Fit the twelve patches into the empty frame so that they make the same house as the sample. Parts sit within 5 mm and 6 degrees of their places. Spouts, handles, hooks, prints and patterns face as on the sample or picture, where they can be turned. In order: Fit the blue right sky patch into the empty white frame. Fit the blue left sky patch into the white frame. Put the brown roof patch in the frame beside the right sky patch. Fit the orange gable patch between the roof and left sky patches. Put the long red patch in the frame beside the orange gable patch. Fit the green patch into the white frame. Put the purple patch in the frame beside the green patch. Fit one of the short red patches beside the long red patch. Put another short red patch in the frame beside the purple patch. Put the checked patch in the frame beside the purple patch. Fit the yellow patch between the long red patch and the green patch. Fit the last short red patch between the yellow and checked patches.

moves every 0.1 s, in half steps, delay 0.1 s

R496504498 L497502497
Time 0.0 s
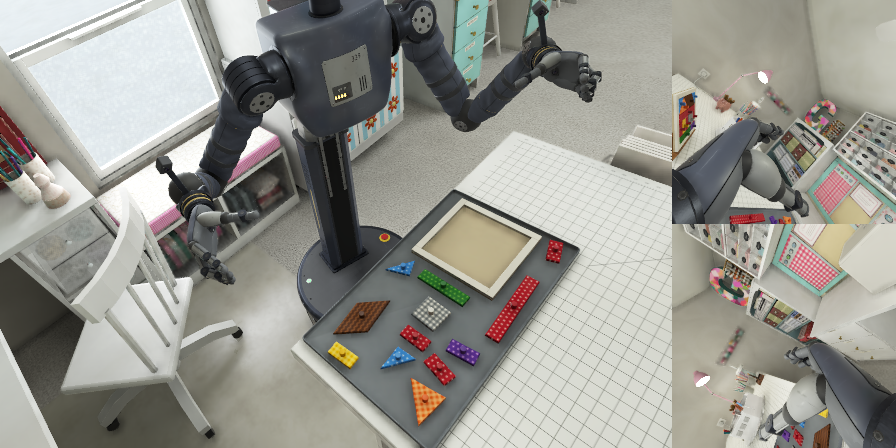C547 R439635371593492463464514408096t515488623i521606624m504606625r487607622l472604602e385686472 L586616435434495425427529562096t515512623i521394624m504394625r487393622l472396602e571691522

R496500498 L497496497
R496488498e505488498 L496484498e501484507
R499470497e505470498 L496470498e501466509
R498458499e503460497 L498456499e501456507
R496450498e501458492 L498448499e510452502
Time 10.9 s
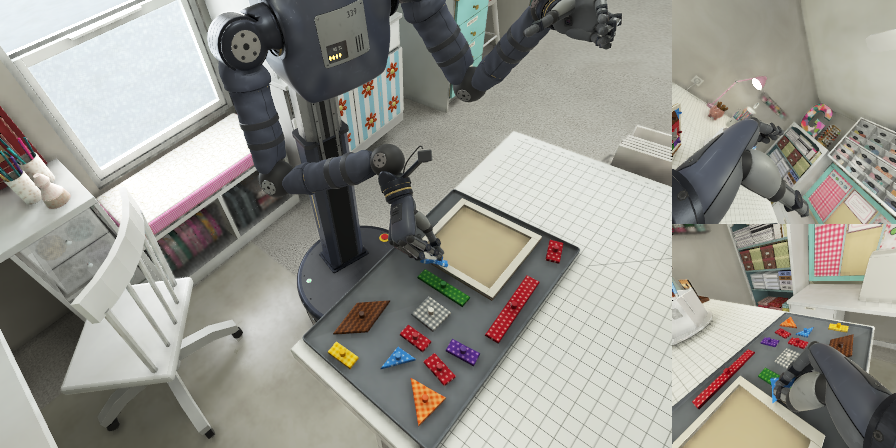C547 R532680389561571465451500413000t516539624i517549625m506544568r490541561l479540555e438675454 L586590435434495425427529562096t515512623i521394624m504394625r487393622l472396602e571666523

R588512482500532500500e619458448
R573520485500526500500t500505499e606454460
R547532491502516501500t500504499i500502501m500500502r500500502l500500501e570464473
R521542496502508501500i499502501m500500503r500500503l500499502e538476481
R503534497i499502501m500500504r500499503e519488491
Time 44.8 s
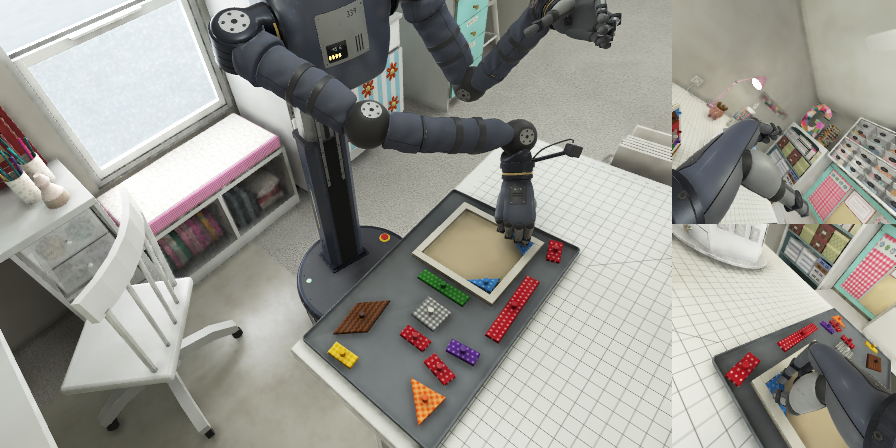C547 R578690403515599495472500404001t514534624i516557626m507543569r490541561l479540555e497624428 L586590435434495425427529562096t515512623i521394624m504394625r487393622l472396602e571666523

Rt501488500i499513499m500500502r500500502l500500502
Rt501489500i499512499m500499503l500499503
Rt501490500m500499503l500498503
Rt500493500i500502500m500500502r500500502l500499503
R496502500500502500500m500500502r500500502
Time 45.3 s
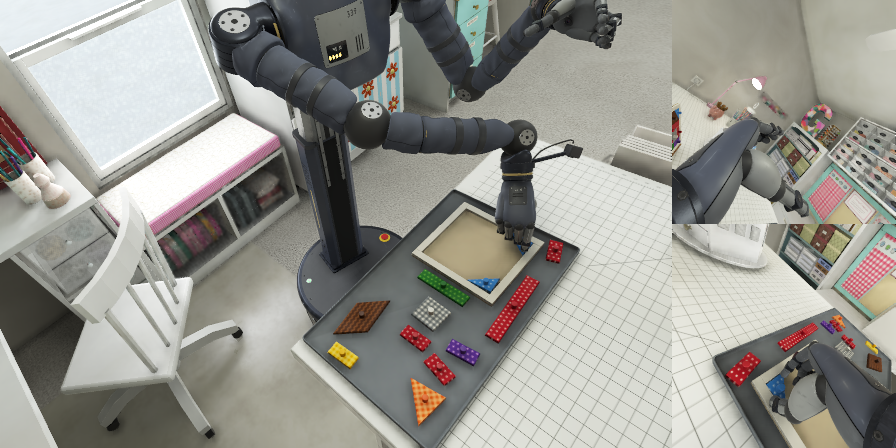C547 R578690403515599495472500404019t515522624i515570625m507543572r490541563l479539558e497624428 L586590435434495425427529562096t515512623i521394624m504394625r487393622l472396602e571666523

Rt500498500i500498501m500501502
Rr500499501
Rt499500500i500499500r500499501
R496500500t500502500
R496498500t500505500r500500501
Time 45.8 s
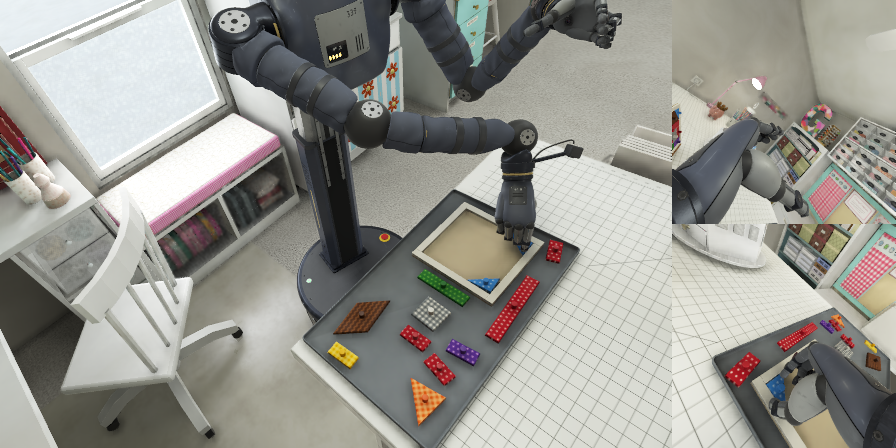C547 R578690403515599495471500404021t515520624i515569626m507543574r490540565l478539559e498624428 L586590435434495425427529562096t515512623i521394624m504394625r487393622l472396602e571666523

R496492498
R496478498
R489468495499500497500
R465466485499500493500
R438472476498500490500e444496433
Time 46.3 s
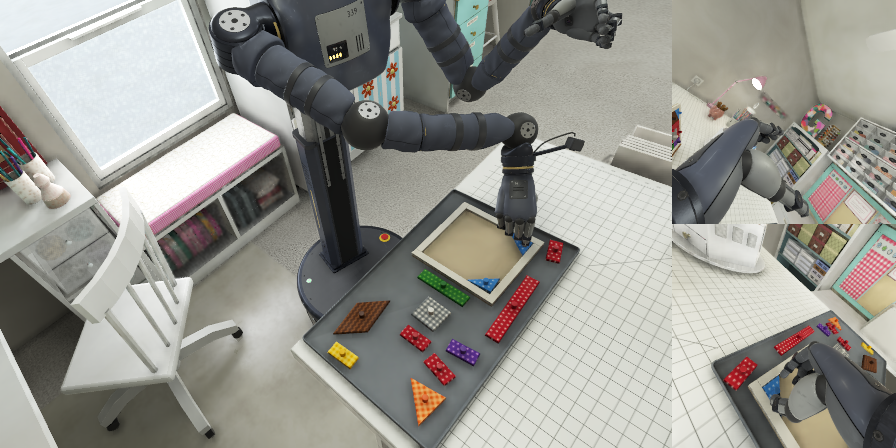C547 R577685402516599495471500404016t515525624i515569625m507543574r490541566l478539559e496622426 L587590435434495425427529562096t515512623i521394624m504394625r487393622l472396602e571666523

R414482466497502486500e424498423
R403494462496502483500e409504427
R400500460494502482500e404508438
R401504463494502482500e403508451
R403504464496500483500e402506459
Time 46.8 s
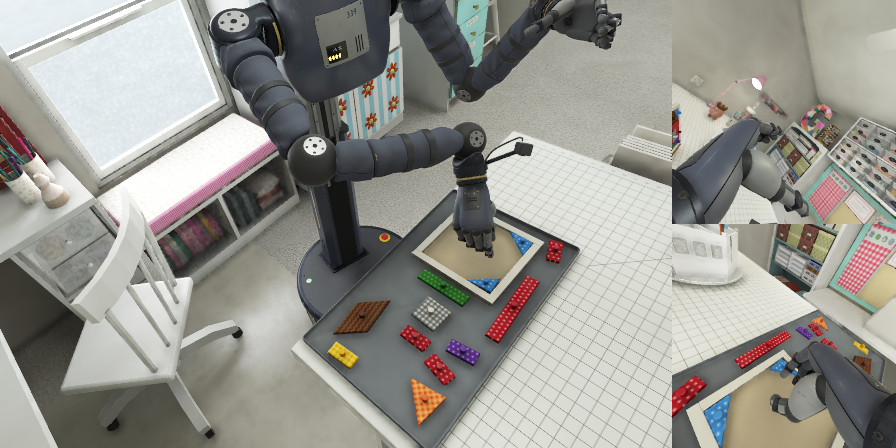C547 R554681393530595490470500405016t515525624i515569625m507543574r490541566l478539559e471623404 L586590435434495425427529562096t515512623i521394624m504394625r487393622l472396602e571666523

R401504461496500483500e401504467
R401504461496502483500e400502475
R401506461494502482500e400500484
R401506461494502482500e400498491
R401504461494502482500e399492497
